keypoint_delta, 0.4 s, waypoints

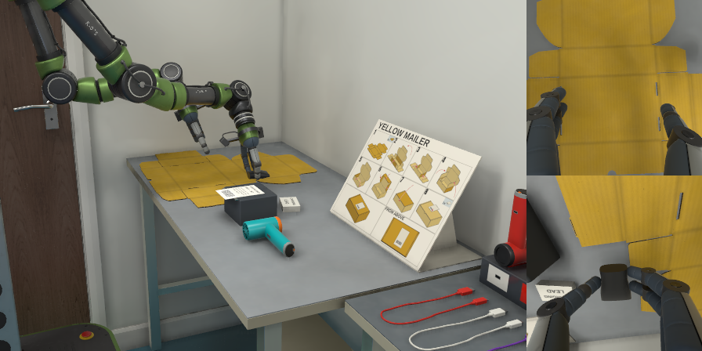R -24 558 1734, 16 99 5, -29 0 96, 36, tips 0 -26 145, 12 26 147, -12 27 147. L -197 516 1908, 36 93 13, 25 3 -97, 126, tips 0 75 145, 12 -74 147, -12 -74 147. Base. Camera 1429, 0 31 95, 100 0 0

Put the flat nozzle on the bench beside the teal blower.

R505503502494500513503501485t500510497i500492498m500492498 L505502502499501499499501499 B498501499
